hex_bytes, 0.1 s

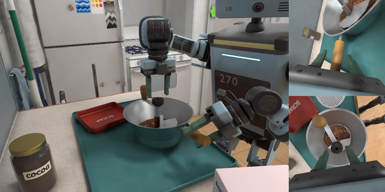R 41 255 661, 0 100 0, 95 0 30, 54. L 135 337 497, -82 57 7, 57 79 24, 63. Base. Camera 439, -1 37 93, 100 3 0

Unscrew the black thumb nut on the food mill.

8008018278008008008308027F77F9800800800C99800800800
